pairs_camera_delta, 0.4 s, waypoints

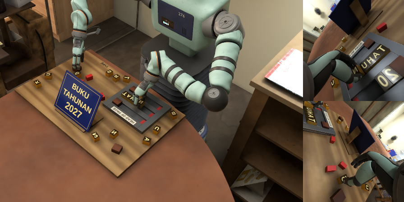R -323 -168 1443, -9 71 70, -18 68 -71, 42, tips 13 12 105, 17 67 106, 4 67 105. L -47 3 1359, -2 65 76, 65 -57 50, 25, tips 13 -20 104, 17 -58 105, 3 -59 105. Base. Camera 1771, 9 -70 -71

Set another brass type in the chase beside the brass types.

R: position x=+0 y=+0 z=+0 rotation rx=+0.2 ry=+0.3 rz=+0.0 grip=+1 thumb thumb_x=+0 thumb_y=+0 thumb_z=+0 index index_x=+0 index_y=+0 index_z=+0 middle middle_x=+0 middle_y=+0 middle_z=+0 | L: position x=-4 y=+4 z=+5 rotation rx=-1.5 ry=+0.6 rz=+0.0 grip=-14 thumb thumb_x=+1 thumb_y=-13 thumb_z=-3 index index_x=+0 index_y=+9 index_z=-2 middle middle_x=+0 middle_y=+4 middle_z=-1 | base forward=+0 left=+1 turn_left=+0.0
